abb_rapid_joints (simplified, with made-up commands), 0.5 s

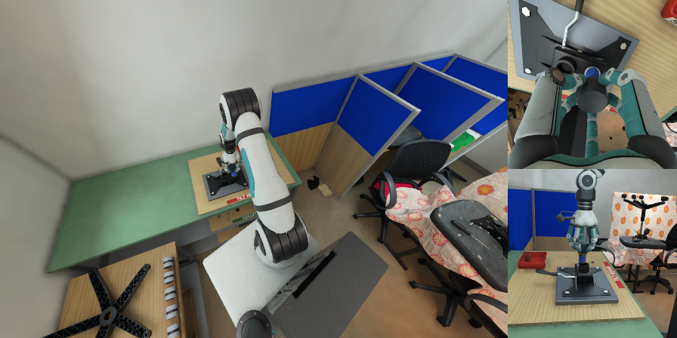R joints 16 50 96 0 34 124, 592 -153 972, 0 0 -100, -77 -64 0, 44, tips 0 -29 146, 28 -9 146, 18 25 146, -18 24 146, -29 -9 146. Torso joints 875. Base. Camera 2 141 1813, 47 -37 -80, -61 -79 0
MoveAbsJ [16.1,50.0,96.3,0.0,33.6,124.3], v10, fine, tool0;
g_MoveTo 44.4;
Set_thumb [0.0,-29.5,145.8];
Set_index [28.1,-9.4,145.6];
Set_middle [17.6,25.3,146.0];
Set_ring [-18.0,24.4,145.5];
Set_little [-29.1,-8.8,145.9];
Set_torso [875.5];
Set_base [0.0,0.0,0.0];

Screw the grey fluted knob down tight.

MoveAbsJ [16.1,50.0,96.4,0.1,33.7,165.8], v10, fine, tool0;
g_MoveTo 29.3;
Set_thumb [0.0,-0.7,128.9];
Set_index [-8.9,5.5,119.6];
Set_middle [-4.5,-8.7,120.0];
Set_ring [4.6,-7.4,120.5];
Set_little [9.8,-0.8,119.9];
Set_base [-0.2,0.0,0.0];
